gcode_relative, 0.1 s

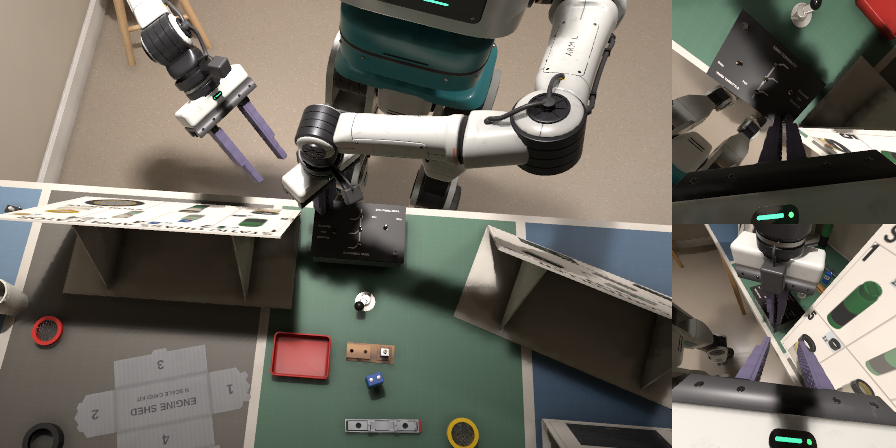R 378 -178 125, 26 64 -72, 93 -38 0, 50. L 394 -70 60, 0 -1 -100, 87 -49 0, 7. Base. Camera 785 84 1023, -35 -12 -93, -31 95 0

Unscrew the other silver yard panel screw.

T2 G91 G1 X0.0 Y0.0 Z0.0 A0.0 B0.0 C3.7 S22.4
